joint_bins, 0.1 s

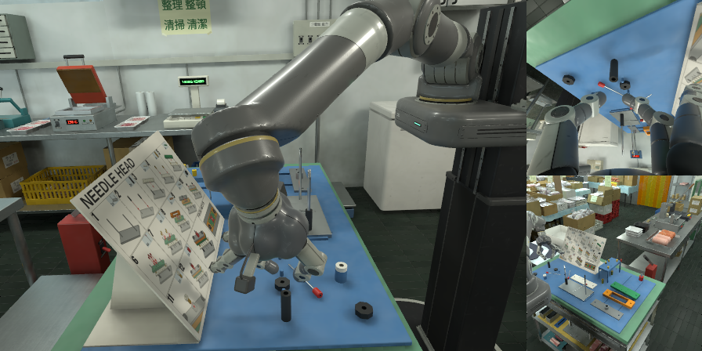R joints -50 73 -8 43 -37 111 35, 516 432 113, -20 -44 -88, 91 -42 0, 27, tips 0 -26 176, 30 119 162, 0 24 178, -30 122 160. Torso joints 884. Base. Camera 541 902 458, 1 -94 -35, -100 0 -3

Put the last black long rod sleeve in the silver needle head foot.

128 130 128 124 127 131 127 45 128 128 128 128 128 128 128 128 128 128 128 128 128 128 128 128
